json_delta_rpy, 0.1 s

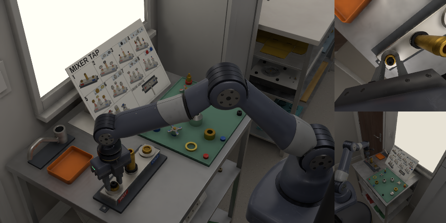R 498 397 920, 0 0 -100, -21 -98 0, 31. Base. Camera -145 928 1917, 48 -59 -65, -77 -64 1

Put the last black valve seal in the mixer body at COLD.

{"arm": {"position": {"x": 0.0, "y": -0.8, "z": 8.6}}}
